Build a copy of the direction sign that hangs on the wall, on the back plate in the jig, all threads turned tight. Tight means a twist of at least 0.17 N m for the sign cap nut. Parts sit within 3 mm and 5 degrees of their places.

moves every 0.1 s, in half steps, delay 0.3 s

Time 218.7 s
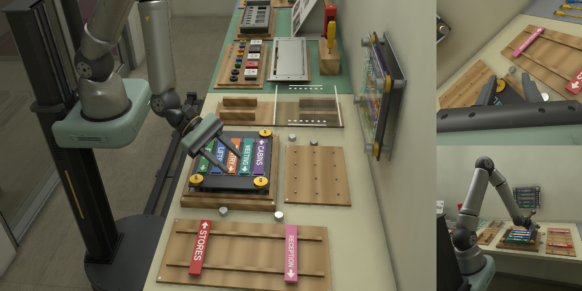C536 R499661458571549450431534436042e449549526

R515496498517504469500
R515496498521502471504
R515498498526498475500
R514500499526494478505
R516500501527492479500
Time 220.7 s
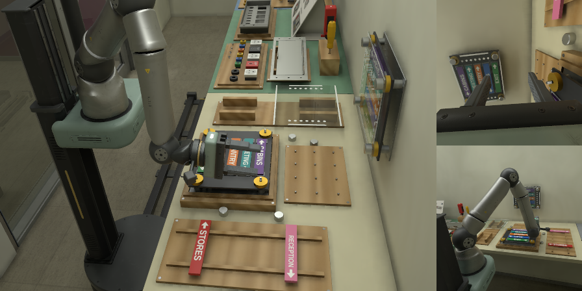C536 R513659457598512485488599502064e448566494

B500512500
B500521500
B500530500
B500538500
B500545500
B500552500
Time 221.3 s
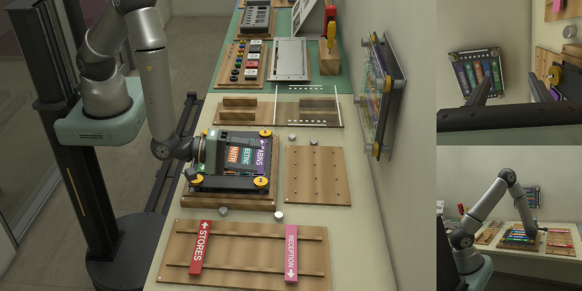C536 R514659462598512485488599502064e448566499

B500557499
B501561499
B501564500
B500567500
B500568500
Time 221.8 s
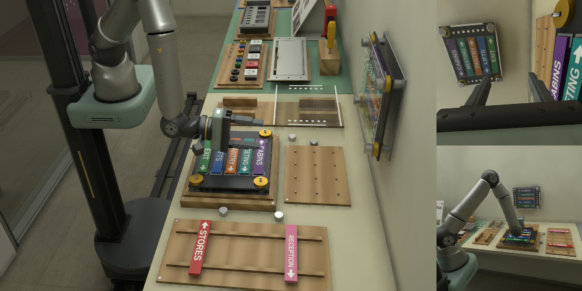C536 R518659488598512485488599502064e452566525

B500567499
B500566499
B500563500
B500559500
B500554500
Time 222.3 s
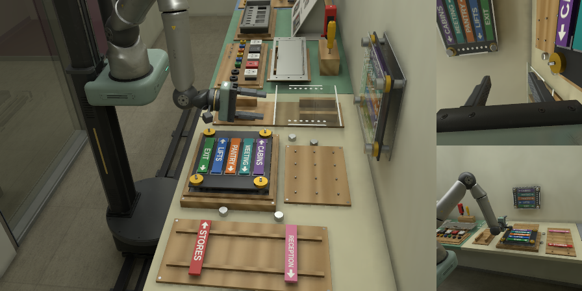C536 R523659521598512485488599502064e458566562

B500548500
B500541500
B500533500
B500525500
B500517500
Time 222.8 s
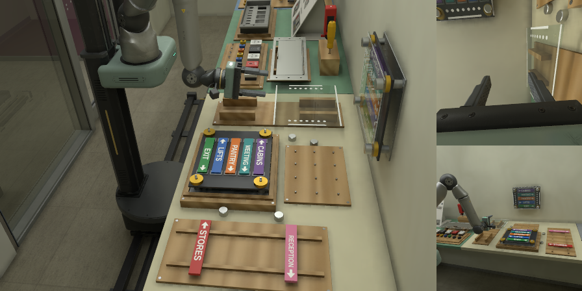C536 R528659556598512485488599502064e463566594

B500508499
hold
hold
hold
hold
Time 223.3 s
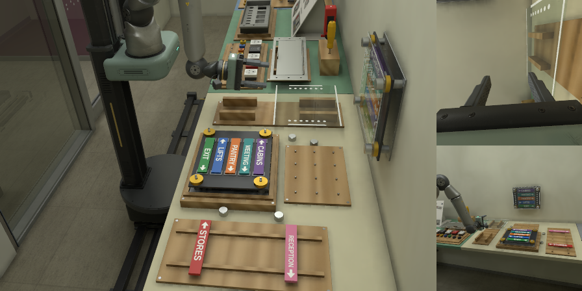C536 R530659568598512485488599502064e464566606

R500510500
R500524497
R500542494
R500552494
R500544494
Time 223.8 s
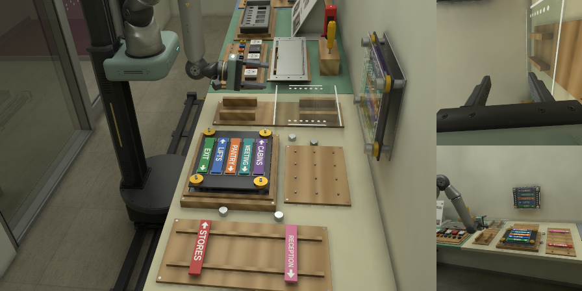C536 R530659568598512485488599502064e465567605

R498528496
R499514499
hold
hold
hold
